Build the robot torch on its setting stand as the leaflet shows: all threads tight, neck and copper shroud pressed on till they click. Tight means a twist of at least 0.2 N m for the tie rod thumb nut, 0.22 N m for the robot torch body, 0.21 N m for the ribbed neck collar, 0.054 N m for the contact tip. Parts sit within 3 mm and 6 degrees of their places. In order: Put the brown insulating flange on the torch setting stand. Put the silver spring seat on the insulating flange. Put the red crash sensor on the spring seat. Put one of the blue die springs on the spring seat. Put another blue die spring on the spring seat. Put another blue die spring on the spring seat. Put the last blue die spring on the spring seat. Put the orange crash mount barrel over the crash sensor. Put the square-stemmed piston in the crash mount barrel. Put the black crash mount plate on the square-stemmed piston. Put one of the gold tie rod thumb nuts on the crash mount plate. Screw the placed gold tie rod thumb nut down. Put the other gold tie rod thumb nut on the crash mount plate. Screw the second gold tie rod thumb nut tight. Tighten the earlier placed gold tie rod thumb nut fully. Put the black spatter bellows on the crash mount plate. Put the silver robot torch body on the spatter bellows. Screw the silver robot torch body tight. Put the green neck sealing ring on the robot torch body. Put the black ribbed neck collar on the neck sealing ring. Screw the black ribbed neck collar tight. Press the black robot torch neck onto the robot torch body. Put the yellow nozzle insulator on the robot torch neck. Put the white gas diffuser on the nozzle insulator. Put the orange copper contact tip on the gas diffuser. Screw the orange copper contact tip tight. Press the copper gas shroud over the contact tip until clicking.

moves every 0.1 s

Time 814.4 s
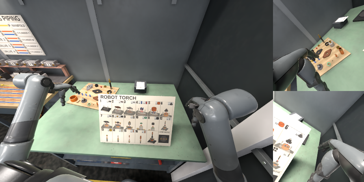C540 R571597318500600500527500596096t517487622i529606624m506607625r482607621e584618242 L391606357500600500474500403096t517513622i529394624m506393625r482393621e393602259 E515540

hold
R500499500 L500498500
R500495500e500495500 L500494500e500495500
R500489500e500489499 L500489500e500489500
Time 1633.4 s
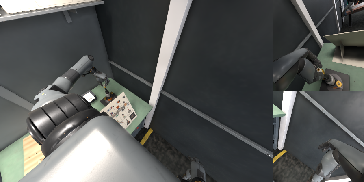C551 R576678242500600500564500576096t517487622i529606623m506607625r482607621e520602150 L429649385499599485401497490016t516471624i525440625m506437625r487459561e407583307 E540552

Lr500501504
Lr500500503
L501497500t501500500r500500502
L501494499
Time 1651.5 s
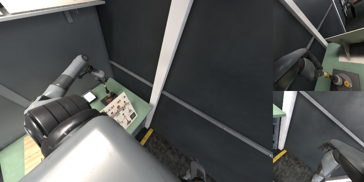C551 R576678242500600500564500576096t517487622i529606623m506607625r482607621e520602150 L430640384504600506400504492000t517463624i524449625m506445624r486457556e402587295 E540552

L499501502
hold
L500501501
Lt500490497i500503499m500505498
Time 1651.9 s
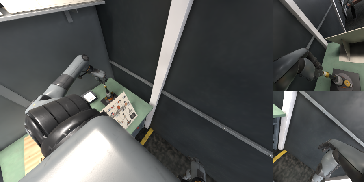C551 R576678242500600500564500576096t517487622i529606623m506607625r482607621e520602150 L430641385504600506400504492000t517463624i524449625m506445624r486457556e403587295 E540552

hold
hold
hold
L499501500
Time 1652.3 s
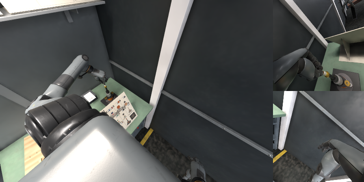C551 R576678242500600500564500576096t517487622i529606623m506607625r482607621e520602150 L430641385504600506400504492000t517462624i524449625m506444625r486457556e403587296 E540552

hold
L500501500
L500501500
L500502500
hold
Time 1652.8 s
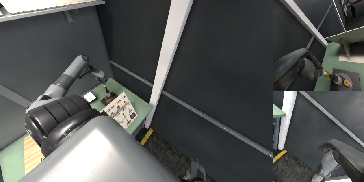C551 R576678242500600500564500576096t517487622i529606623m506607625r482607621e520602150 L430641385504600507400504492000t517462624i524449625m506444625r486457556e403587296 E540552

L500500500
hold
hold
hold
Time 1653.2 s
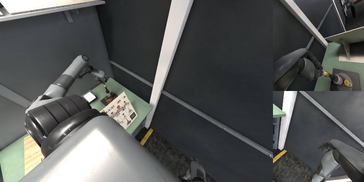C551 R576678242500600500564500576096t517487622i529606623m506607625r482607621e520602150 L430641385504600506400504492000t517462624i524449625m506444625r486457556e403587296 E540552

L500500500
hold
L500500500500502500500
L500500501500510500500
L500500501500519500500
L499500501499525500500
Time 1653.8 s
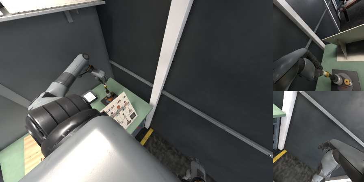C551 R576678242500600500564500576096t517487622i529606623m506607625r482607621e520602150 L430641385505600506400504507000t517462624i524449625m506444625r486457556e404586300 E540552

L499500501499529500500
L499500502500531500500
L499500501500531501500
L500500501500530501500
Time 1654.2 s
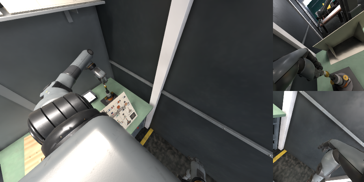C551 R576678242500600500564500576096t517487622i529606623m506607625r482607621e520602150 L429641385507600503413504550000t517462624i524449625m506444625r486457556e411582313 E540552

L500500501500531500500e515482527
L500500502499531500500e516478527
L499500502500530501500e515481523
L500500502500528501500e514485518
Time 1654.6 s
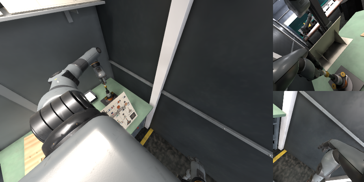C551 R576678242500600500564500576096t517487622i529606623m506607625r482607621e520602150 L429641386508600500445504583000t517462624i524449625m506444625r486457556e418575324 E540552

L500500501500525500500e511488513
L500500501500520500500e508491510
L500500501500514500500
hold
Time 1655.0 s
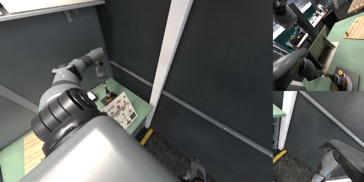C551 R576677242500600500564500576096t517487622i529606623m506607625r482607621e520602150 L429641386507600497473505596000t517462624i524449625m506444625r486457556e422571329 E540552

L500500500
L500500499500500501500
hold
L500500500500500500500
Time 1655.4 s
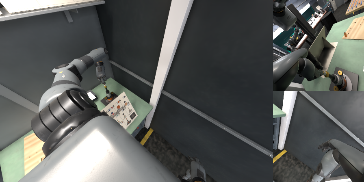C551 R576677242500600500564500576096t517487622i529606623m506607625r482607621e520602150 L429641386506600497474504597000t517462624i524449625m506444625r486457556e422571328 E540552

hold
Lt500491497
Lt500493498i500502499m500504498r500500501
hold
L500499500m500505498r500501501
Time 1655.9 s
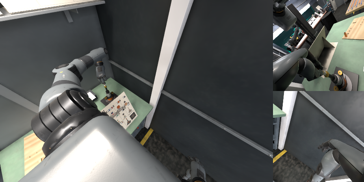C551 R576677242500600500564500576096t517487622i529606623m506607625r482607621e520602150 L429641386507600497474505596000t517462624i524448625m506444625r486457557e422571328 E540552

Lr500501501
L500498500
hold
hold
Lt500491497i500503499
Lt500490497i500504499m500506497r500499499
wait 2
Lt500493498i500503499m500505498
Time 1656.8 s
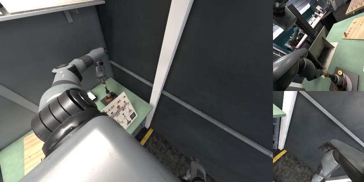C551 R576677242500600500564500576096t517487622i529606623m506607625r482607621e520602150 L429641386507600497474505596000t517462624i524448625m506444625r486457557e422571328 E540552

Lt500498500i500501500m500501500
Lt500501500i500499500m500499500
Lt500501500i500498500m500499500
Lt500502499i500496500m500498499
Lt500502499i500495500m500497499
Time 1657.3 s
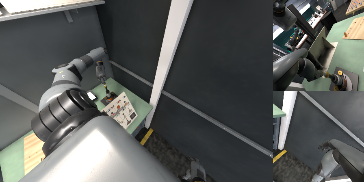C551 R576677242500600500564500576096t517487622i529606623m506607625r482607621e520602150 L429641386507600497474504596003t517465624i524449625m506441625r486457557e422570328 E540552

Lt500506499i501491499m500494499r500501502
Lt500505500i501485499m500494500r500501505
Li501487500r500501505
Li501494500m500500501r500501505
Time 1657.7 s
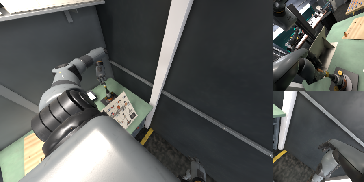C551 R576677242500600500564500576096t517487622i529606623m506607625r482607621e520602150 L429641386507600497474504597018t517470623i525435625m506435624r487458562e422570328 E540552

L501500500500500501500m500501500r500501505
L501501500499499503500r500501504
L502502500498496505500i500501500e505497504
L501502500499486504500
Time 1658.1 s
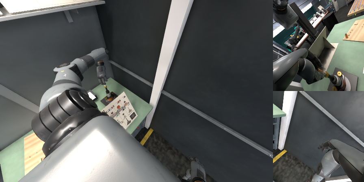C551 R576678242500600500564500576096t517487622i529606623m506607625r482607621e520602150 L429641386502600496469505595017t517470624i525436625m506437624r487459566e423570329 E540552

L500501500500476502500
L499502498500469500500r500500501
L499501498500465499500e480491487
L499500499500463500500
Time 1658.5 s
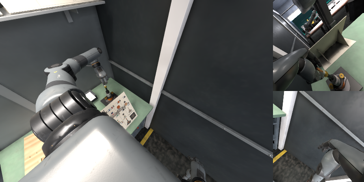C551 R576678242500600500564500576096t517487622i529606623m506607625r482607621e521602150 L429642386502600496428504569017t517470624i525437625m506437624r487459567e417568326 E540552

L501499499501463500500
L501500499501464499500
L501499499501468499500
L501499500500476499500
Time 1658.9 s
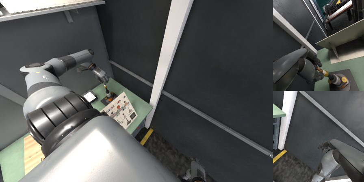C551 R576678242500600500564500576096t517487622i529606623m506607625r482607621e520602150 L429642385503600498404504526017t517470624i525437625m506437624r487459567e406561317 E540552

L501500500500484499500
L501501500501492500500
L500500500500497500500
hold
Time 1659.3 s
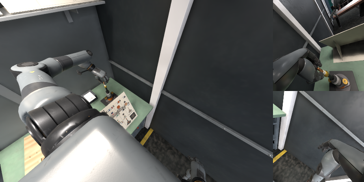C551 R576678242500600500564500576096t517487622i529606623m506607625r482607621e520602150 L430642385504600499401504515017t517470624i525437625m506437624r487459567e403559314 E540552

hold
Le499506498
Le497515492
Le497522489
